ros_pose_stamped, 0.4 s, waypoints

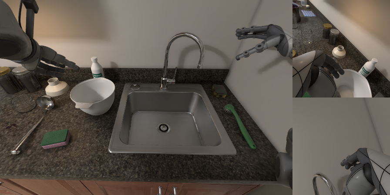R 643 -335 1273, 45 79 -42, 87 -27 41, 104, tips 9 -10 133, 25 112 135, 7 113 135, -11 113 131. L 545 281 1222, 60 -40 -69, -33 -91 25, 60, tips 12 -13 134, 25 -89 136, 6 -88 135, -11 -89 131. Camera 140 2 1432, 76 2 -65, 2 -100 0
right_pose: {position: {x: 0.6431, y: -0.3354, z: 1.2728}, orientation: {x: -0.609, y: -0.583, z: -0.516, w: 0.153}}
right_gripper: {position: 0.1037}
right_thumb: {thumb_x: 0.0088, thumb_y: -0.0099, thumb_z: 0.1331}
right_index: {index_x: 0.0249, index_y: 0.1122, index_z: 0.1349}
right_middle: {middle_x: 0.0065, middle_y: 0.1127, middle_z: 0.1354}
right_ring: {ring_x: -0.0114, ring_y: 0.1131, ring_z: 0.1314}
left_pose: {position: {x: 0.5449, y: 0.2812, z: 1.2217}, orientation: {x: 0.912, y: -0.110, z: 0.353, w: 0.177}}
left_gripper: {position: 0.0596}
left_thumb: {thumb_x: 0.0124, thumb_y: -0.0127, thumb_z: 0.1340}
left_index: {index_x: 0.0248, index_y: -0.0887, index_z: 0.1358}
left_middle: {middle_x: 0.0064, middle_y: -0.0882, middle_z: 0.1354}
left_ring: {ring_x: -0.0112, ring_y: -0.0885, ring_z: 0.1313}

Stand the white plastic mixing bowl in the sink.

right_pose: {position: {x: 0.6431, y: -0.3353, z: 1.2728}, orientation: {x: -0.609, y: -0.583, z: -0.516, w: 0.153}}
left_pose: {position: {x: 0.5846, y: 0.3404, z: 1.1418}, orientation: {x: 0.945, y: -0.007, z: 0.275, w: 0.179}}
left_gripper: {position: 0.0482}
left_thumb: {thumb_x: 0.0128, thumb_y: -0.0186, thumb_z: 0.1340}
left_index: {index_x: 0.0247, index_y: -0.0827, index_z: 0.1358}
left_middle: {middle_x: 0.0064, middle_y: -0.0832, middle_z: 0.1354}
left_ring: {ring_x: -0.0113, ring_y: -0.0835, ring_z: 0.1313}
